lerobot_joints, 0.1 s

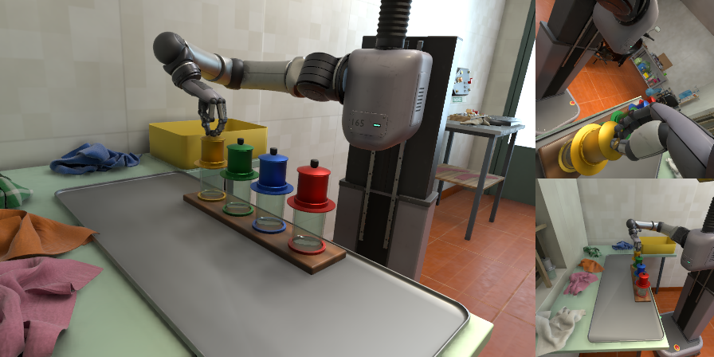R joints 120 95 70 112 -49 -92 -77, 330 -280 180, -1 6 -100, -15 99 6, 8, tips 12 29 104, 20 49 105, 4 50 105, -9 36 47. Torso joints 752. Base. Camera 910 288 327, -78 -55 -30, -59 81 6
{"j1.pos": 120.1, "j2.pos": 95.3, "j3.pos": 70.2, "j4.pos": 111.8, "j5.pos": -48.7, "j6.pos": -92.5, "j7.pos": -76.6, "grip.pos": 10, "thumb_x.pos": 12.4, "thumb_y.pos": 29.1, "thumb_z.pos": 104.4, "index_x.pos": 20.1, "index_y.pos": 49.4, "index_z.pos": 104.8, "middle_x.pos": 4.5, "middle_y.pos": 50.0, "middle_z.pos": 105.3, "ring_x.pos": -8.7, "ring_y.pos": 35.8, "ring_z.pos": 47.4, "t1.pos": 751.7, "forward.pos": 0.0, "left.pos": 0.0, "turn_left.pos": 0.0}

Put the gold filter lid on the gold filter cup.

{"j1.pos": 121.0, "j2.pos": 94.9, "j3.pos": 71.2, "j4.pos": 111.5, "j5.pos": -47.9, "j6.pos": -93.8, "j7.pos": -75.4, "grip.pos": 17, "thumb_x.pos": 12.3, "thumb_y.pos": 25.6, "thumb_z.pos": 104.4, "index_x.pos": 20.1, "index_y.pos": 53.0, "index_z.pos": 104.9, "middle_x.pos": 4.5, "middle_y.pos": 53.5, "middle_z.pos": 105.3, "ring_x.pos": -8.7, "ring_y.pos": 35.8, "ring_z.pos": 47.3, "t1.pos": 751.7, "forward.pos": -0.1, "left.pos": 0.1, "turn_left.pos": 0.0}
